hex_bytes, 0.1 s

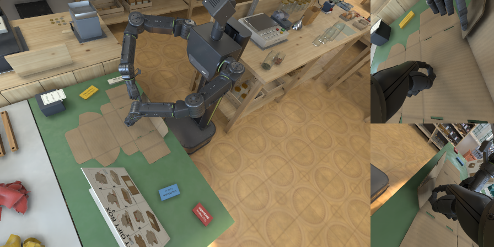R -161 996 785, -6 99 9, 51 11 -85, 0, tips 28 66 79, 24 95 101, 4 34 53, -8 32 49, -18 31 46. L -136 1008 590, 30 94 -16, 83 -34 -43, 0, tips 28 -65 80, 24 -92 102, 4 -34 54, -8 -31 49, -19 -32 46. Base. Camera 1036, 14 84 53, 99 -16 0

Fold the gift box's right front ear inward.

7C77A27D67DA8238EBFFF80080080080E7E8811800800800800800800800800800800800800800800800FFF80080080080080C80A800800800800800800800800800800800800
